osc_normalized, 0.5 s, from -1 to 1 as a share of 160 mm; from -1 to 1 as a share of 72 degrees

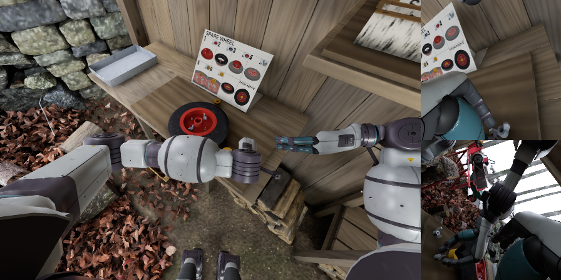R 450 -259 1051, 52 51 -69, -43 85 30, 119, tips 21 -14 152, 30 130 154, 6 130 155. L 452 -113 890, 10 -1 -100, -99 11 -10, 4, tips 22 -40 154, 24 -76 155, 9 -54 93. Base. Head 5 56. Camera 110 6 1528, 56 5 -83, 9 -100 0

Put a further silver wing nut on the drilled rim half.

[0.000, 0.000, 0.000, 0.000, 0.000, 0.000, -1.00, 0.000, 0.000, 0.000, 0.000, 0.000, 0.000, 0.000, 0.000, 0.000, 0.000, 0.000, 0.000, 0.000, 0.000, 0.000, 1.00, -0.001, -0.061, 0.001, 0.007, 0.053, 0.003, 0.000, 0.000, 0.000, 0.000, 0.000, 0.000, 0.000, 0.000]
